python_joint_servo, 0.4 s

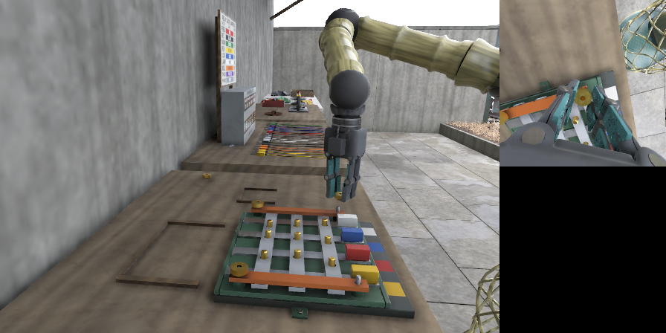R joints 115 42 59 125 97 69 -145, 588 -120 95, 0 -1 -100, -67 75 -1, 26. Torso joints 647. Base. Camera 907 665 373, -13 -96 -26, -99 13 1
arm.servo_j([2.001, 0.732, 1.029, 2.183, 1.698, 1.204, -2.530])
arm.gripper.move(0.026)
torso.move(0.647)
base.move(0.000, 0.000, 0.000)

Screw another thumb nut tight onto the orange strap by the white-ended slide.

arm.servo_j([1.982, 0.718, 1.030, 2.164, 1.687, 1.188, -2.601])
arm.gripper.move(0.000)
